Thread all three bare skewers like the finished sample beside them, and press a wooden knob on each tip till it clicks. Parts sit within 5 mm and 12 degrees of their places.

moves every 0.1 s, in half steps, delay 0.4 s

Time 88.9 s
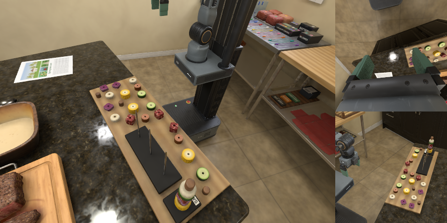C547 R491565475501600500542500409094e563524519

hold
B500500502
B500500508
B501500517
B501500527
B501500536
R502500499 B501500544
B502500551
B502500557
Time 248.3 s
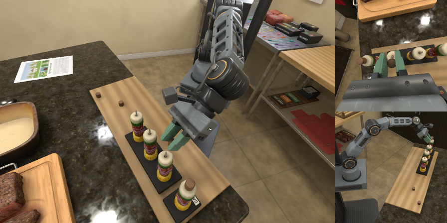C547 R504587301442571460443500582020e549544404

R485506489
R490506492
R495508496
R499512498
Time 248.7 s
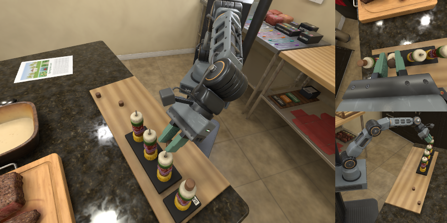C547 R502588299442571460444500583020e548546402

R500516500
R500520500
R500520500
R500514500
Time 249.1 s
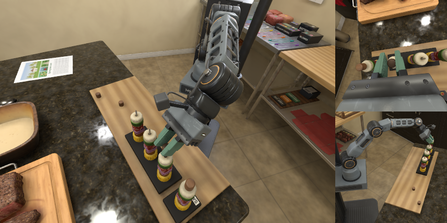C547 R500589298442571460444500583020e547547401

R500510500
R500510500
R500516500
R499522498
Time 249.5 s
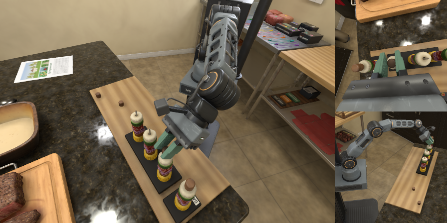C547 R500593298442571460443500582020e547548401

R499526498
hold
hold
hold
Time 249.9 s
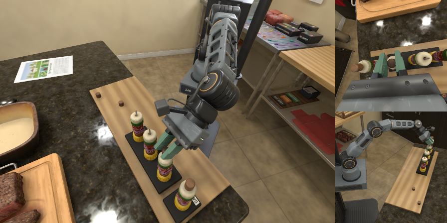C547 R500593298441570459443501582020e547547401

R499516498
R500508500
R500502500
R500496500
hold
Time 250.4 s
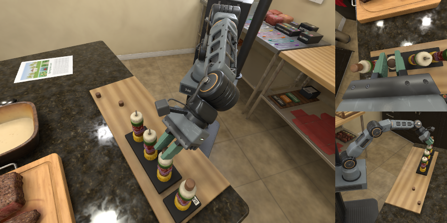C547 R500593298441570459443501582020e547548401

hold
R500494500500500500512
hold
hold
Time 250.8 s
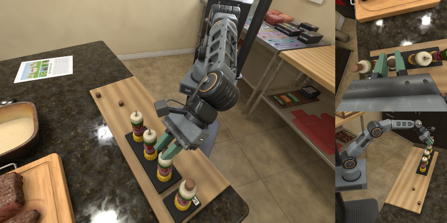C547 R500593298442571460444500583020e547548401

hold
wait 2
R503502500
R511490509
R522476521
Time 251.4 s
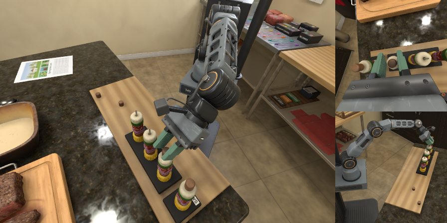C547 R500592298442571460443500582032e547548401

R530464543
R529462560
R517468576
R501480585
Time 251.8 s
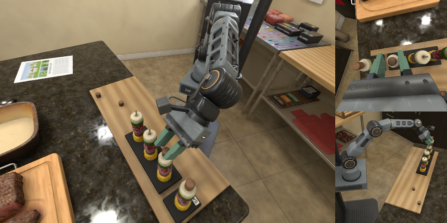C547 R503590300442571460443500582032e549545403

R478498591
R463512594502502499500
R452524592502506499500
R444530588500510500500
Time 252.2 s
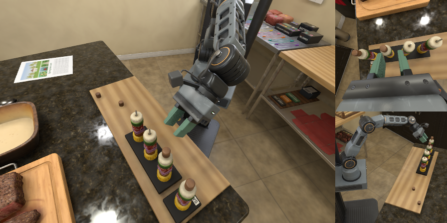C547 R506584315442571460443500582032e552534417

R439536584501512502500
R435538582501514502500
R434540577500516500500
R433544576500516500500
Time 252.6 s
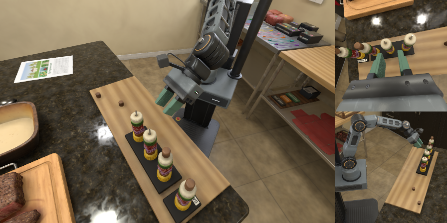C547 R497588334441571462446501584032e552528431

R431546572502516499500
R430548571502516499500
R429550566500516500500
R429550566501516502500
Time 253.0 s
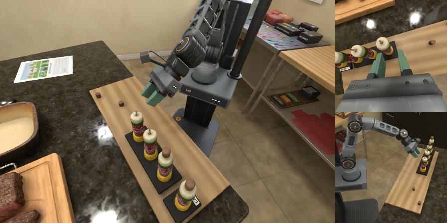C547 R483596351437571468455500589032e550527436

R428550565501516502500
R429552562500514500500
R430552556500512500500
R436548552500508500500
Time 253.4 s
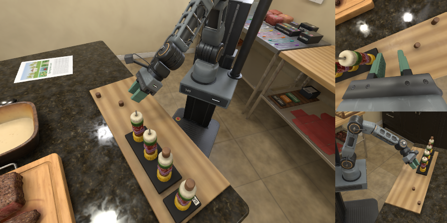C547 R468606365434571476466500594032e545528436

R451536539501506502500
R467524526
R484512511
R493502505
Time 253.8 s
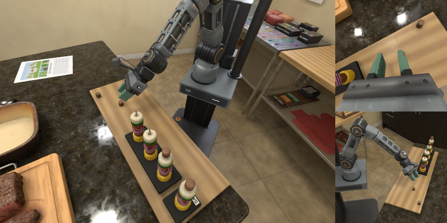C547 R454617377432571481474500596032e536530434

hold
hold
R502522499
R500544497498500501490
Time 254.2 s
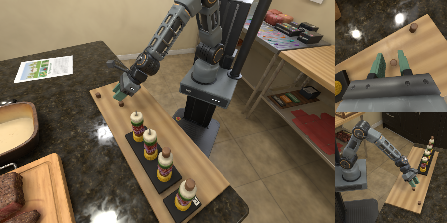C547 R449620380432571483475500597032e533532433

R500554497
R499546498
R500528500
hold
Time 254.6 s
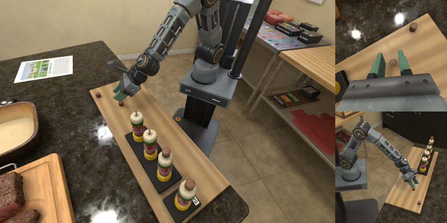C547 R450625380431571483475500597032e531533431

hold
R501498502500500500478
R500500500
R500500500
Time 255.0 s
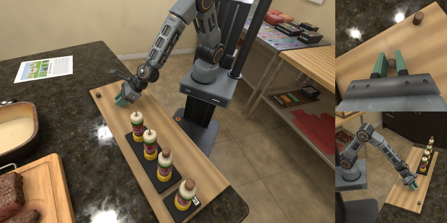C547 R450631380431571482475500597022e529535429

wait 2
R502488499
R504474495
R514456485500498500500
R524444476502494499500
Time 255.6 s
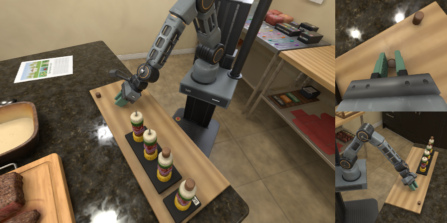C547 R450631380431571482475500597021e529535429

R537434459500492497500
R550432446499488498500
R558436436500486500500
R562440432500486500500
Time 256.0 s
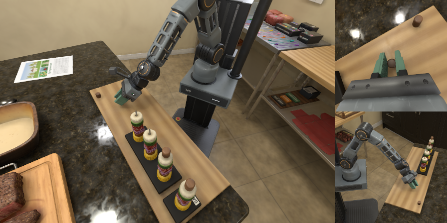C547 R451626379431570482475500597021e531534430

R566442427500486500500
R567444424500486500500
R567448424500486500500
R567452424499486498500
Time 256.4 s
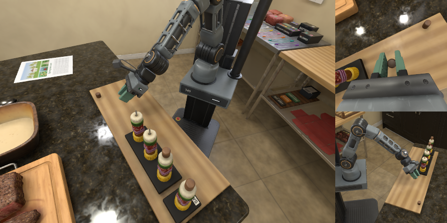C547 R462611367433571476466500594021e542529434

R566452423499486498500
R564454421500486500500
R561456416500486500500
R555458415500486500500
